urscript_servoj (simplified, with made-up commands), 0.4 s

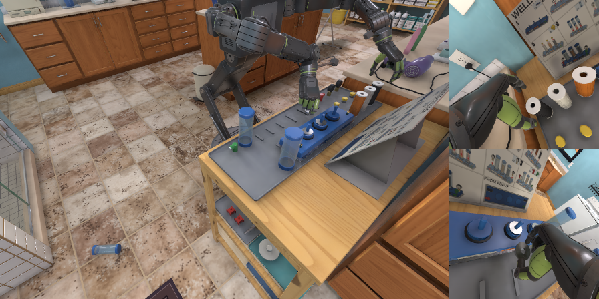R joints 96 19 -114 105 -121 91 -50, 485 -95 862, 1 -1 -100, 78 -63 2, 22, tips 17 21 107, 17 71 108, 6 44 64, -10 42 57, -22 42 52. L joints 97 56 -103 97 63 -53 51, 582 284 930, 4 -1 -100, -100 1 -4, 73, tips 15 -2 125, 24 -91 125, 6 -91 125, -10 -41 66, -21 -39 60. Torso joints 385. Base. Camera 862 -816 1379, -57 42 -70, 62 78 -3
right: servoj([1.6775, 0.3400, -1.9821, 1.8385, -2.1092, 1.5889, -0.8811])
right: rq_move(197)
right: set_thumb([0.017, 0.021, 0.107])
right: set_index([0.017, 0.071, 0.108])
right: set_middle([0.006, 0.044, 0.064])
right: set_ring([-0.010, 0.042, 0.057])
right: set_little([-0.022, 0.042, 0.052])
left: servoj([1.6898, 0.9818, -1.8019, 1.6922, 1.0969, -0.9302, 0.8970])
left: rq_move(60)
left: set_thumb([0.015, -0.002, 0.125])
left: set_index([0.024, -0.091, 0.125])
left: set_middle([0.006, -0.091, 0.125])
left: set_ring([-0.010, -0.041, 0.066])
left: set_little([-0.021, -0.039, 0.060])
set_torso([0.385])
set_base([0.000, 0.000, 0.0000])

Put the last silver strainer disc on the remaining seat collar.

right: servoj([1.6918, 0.1545, -1.9168, 1.5406, -2.0469, 1.5543, -1.0533])
right: rq_move(236)
right: set_thumb([0.017, 0.028, 0.105])
right: set_index([0.018, 0.064, 0.105])
right: set_middle([0.006, 0.045, 0.062])
right: set_ring([-0.010, 0.043, 0.056])
right: set_little([-0.022, 0.042, 0.051])
left: servoj([1.6902, 0.9821, -1.8017, 1.6933, 1.0966, -0.9306, 0.8979])
left: rq_move(61)
left: set_thumb([0.015, -0.003, 0.125])
left: set_index([0.024, -0.090, 0.125])
left: set_ring([-0.010, -0.041, 0.065])
left: set_little([-0.022, -0.040, 0.059])
set_base([0.000, 0.000, 0.0001])
